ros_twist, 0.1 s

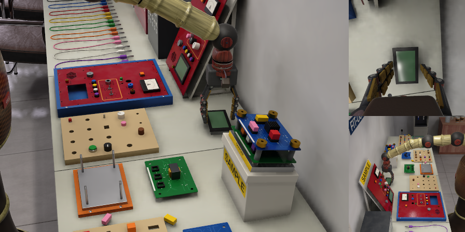R 856 112 862, 0 0 -100, 99 13 0, 81. Base. Camera 736 -1279 1744, -2 84 -54, 100 3 1

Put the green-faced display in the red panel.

twist: {linear: {x: 0.006, y: 0.000, z: -0.023}, angular: {x: -0.01, y: 0.02, z: 0.00}}
gripper: {position: 0.041}
cmd_vel: {linear: {x: 0.000, y: 0.000}, angular: {z: 0.00}}
